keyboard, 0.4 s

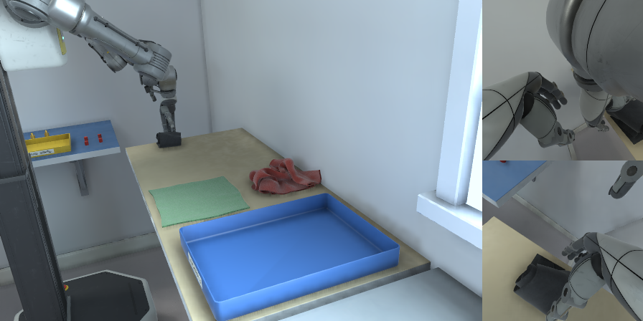R -336 517 1705, 15 90 -41, -30 44 84, 104, tips 9 -10 133, 25 112 135, 7 113 135, -12 113 132. L -367 393 1796, 0 100 0, -94 0 -35, 50, tips 13 -17 134, 25 -84 135, 6 -84 136, -11 -84 131. Base. Camera 571, -2 37 93, 100 6 0

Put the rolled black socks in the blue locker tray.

R> d3 r28 s6 i13 j5 L> x1
